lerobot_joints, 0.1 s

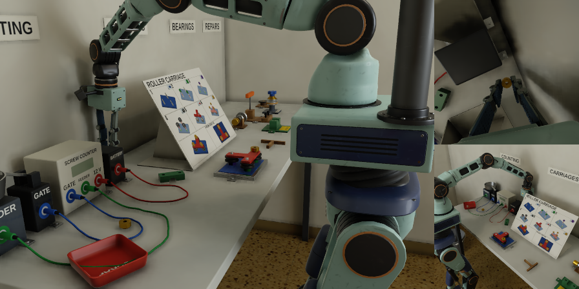R joints -1 71 -29 55 34 57 71, 699 -138 875, 9 0 -100, 98 -15 9, 24. Torso joints 431. Base. Camera -19 826 1206, 34 -90 -28, -94 -35 -3
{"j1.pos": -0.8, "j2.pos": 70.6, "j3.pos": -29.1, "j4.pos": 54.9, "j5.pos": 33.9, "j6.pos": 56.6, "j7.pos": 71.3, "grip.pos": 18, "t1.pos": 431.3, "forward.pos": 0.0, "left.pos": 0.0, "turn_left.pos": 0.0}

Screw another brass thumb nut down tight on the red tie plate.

{"j1.pos": -1.0, "j2.pos": 69.5, "j3.pos": -29.2, "j4.pos": 55.5, "j5.pos": 33.7, "j6.pos": 57.0, "j7.pos": 71.3, "grip.pos": 9, "t1.pos": 431.4, "forward.pos": 0.0, "left.pos": 0.0, "turn_left.pos": 0.0}
